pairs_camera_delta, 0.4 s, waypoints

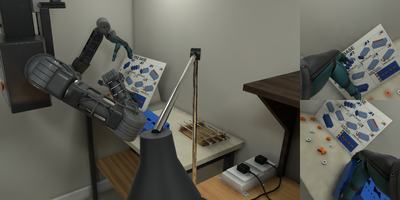R -126 51 1411, -1 94 35, 59 -27 76, 96, tips 16 -20 119, 21 112 120, 4 111 122, -13 111 120. L -165 -249 1625, 0 94 34, -83 19 -52, 96, tips 15 12 123, 21 -106 124, 4 -106 125, -13 -107 122. Base. Camera 595, 0 -94 -34

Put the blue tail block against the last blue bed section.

R: position x=+51 y=-11 z=+1 rotation rx=+0.0 ry=+21.3 rz=+7.2 thumb thumb_x=-3 thumb_y=+13 thumb_z=+3 index index_x=+0 index_y=-8 index_z=+3 middle middle_x=+0 middle_y=-6 middle_z=+1 ring ring_x=+0 ring_y=-5 ring_z=+1 | L: position x=+0 y=+0 z=+0
